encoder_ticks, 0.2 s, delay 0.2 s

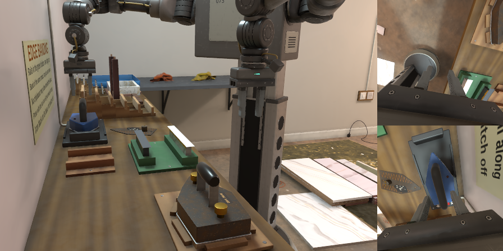R joints 106 63 -121 106 -72 3 -103, 455 -466 160, 0 0 -100, 81 -59 0, 50. L joints 107 29 -120 132 -64 -3 62, 397 209 171, 0 0 -100, 81 -58 0, 38. Torso joints 769. Camera 1179 590 367, -77 -58 -26, -60 80 1
3257,2764,674,3252,1226,2079,880,50,3265,2375,680,3545,1321,2018,2759,38,769

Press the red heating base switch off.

3262,2786,673,3261,1225,2077,867,10,3266,2374,681,3546,1320,2018,2760,38,769
